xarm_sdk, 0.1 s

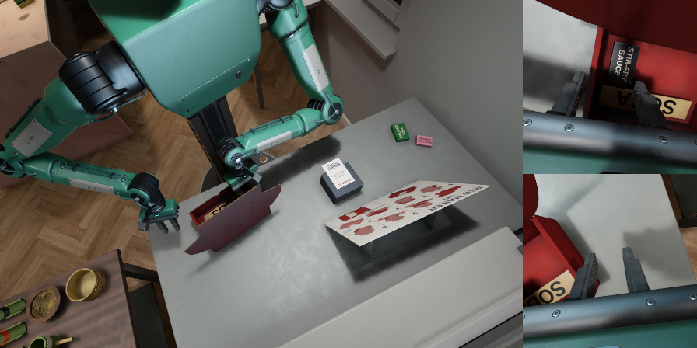R 254 -363 146, 32 -14 -94, -42 -91 -1, 31. L 305 -64 142, 26 0 -97, 2 -100 1, 58. Base. Camera 695 -182 1049, -41 19 -89, 58 81 -10
right.set_servo_cartesian([254.0, -362.9, 146.0, -179.5, -20.2, -25.0])
right.set_gripper_position(236)
left.set_servo_cartesian([305.5, -63.9, 141.7, 179.6, -15.1, 1.5])
left.set_gripper_position(449)
base.move(0.0, 0.0, 0.0)

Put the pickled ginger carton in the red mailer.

right.set_servo_cartesian([254.2, -361.4, 146.7, -179.6, -20.4, -25.0])
left.set_servo_cartesian([315.4, -2.6, 143.0, 179.7, -15.0, 5.0])
base.move(0.1, 0.1, 0.0)
